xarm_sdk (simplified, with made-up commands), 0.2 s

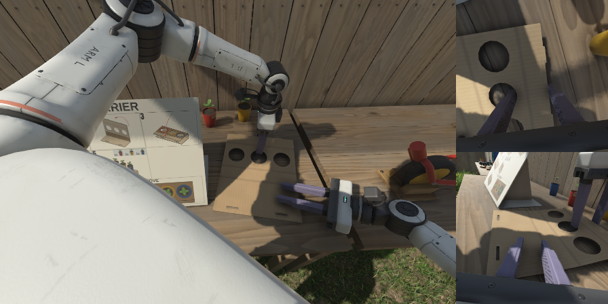R 430 58 838, -16 93 -34, 99 17 0, 36. L 562 213 850, 11 5 -99, 88 46 12, 65. Base. Head 36 49. Camera 131 46 1304, 53 39 -75, 59 -81 0
right.set_servo_cartesian([429.9, 57.6, 837.8, 179.7, -70.3, 100.2])
right.set_gripper_position(236)
left.set_servo_cartesian([562.1, 212.9, 849.6, 173.1, 0.3, 117.7])
left.set_gripper_position(434)
base.move(0.0, 0.0, 0.0)
head.move(36.1, 48.9)

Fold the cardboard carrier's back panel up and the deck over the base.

right.set_servo_cartesian([428.0, 54.1, 818.4, 180.8, -67.7, 99.1])
left.set_servo_cartesian([556.1, 210.0, 871.3, 165.5, 0.2, 117.7])
left.set_gripper_position(414)
base.move(-0.4, 0.1, 0.0)
head.move(36.0, 48.8)
